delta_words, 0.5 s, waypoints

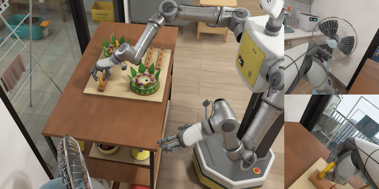R -269 1056 1129, -28 96 -2, -96 -28 -7, 25, tips 15 30 134, 26 72 135, 7 72 136, -10 43 71. L 91 927 643, -58 68 45, 67 9 73, 104, tips 9 10 133, 25 -112 135, 6 -113 135, -11 -113 131. Camera 1155, -2 73 69, 100 3 0

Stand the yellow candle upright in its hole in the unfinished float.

R down 2 tipaway 0 close 11t501505500i500495500m500494500r500500499 L right 0
